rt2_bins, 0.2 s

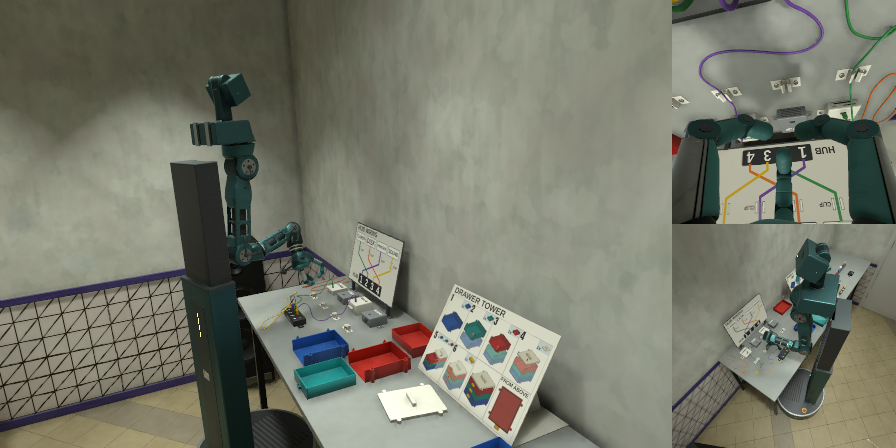R 337 -83 129, 43 -20 -88, 80 53 28, 28, tips 0 -23 136, 19 11 136, -20 11 137. Base. Camera -850 -1580 825, 65 73 -23, 74 -67 -6

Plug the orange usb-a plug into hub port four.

0 128 128 128 128 128 128 206 128 128 128 128 128 128 128 128 128 128 128 128
